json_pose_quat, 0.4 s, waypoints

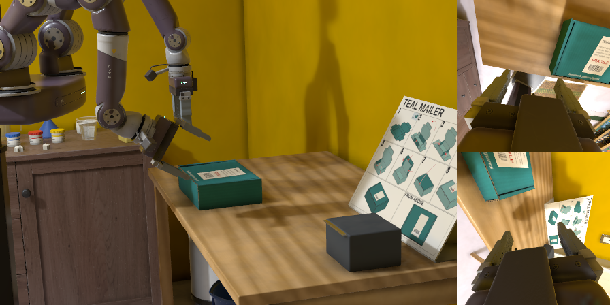R 506 -190 936, 79 32 -53, 49 19 85, 94. L 414 181 962, 1 0 -100, 38 -93 0, 94. Base. Camera 799 -1924 1322, -12 97 -21, 99 11 -4
{"right": {"position": [0.506, -0.190, 0.936], "rotation": [0.272, 0.491, 0.723, 0.404], "gripper": 0.094}, "left": {"position": [0.414, 0.181, 0.962], "rotation": [0.001, 0.981, 0.193, 0.003], "gripper": 0.094}, "base": [0.000, 0.000, 0.000]}

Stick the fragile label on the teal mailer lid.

{"done": true}
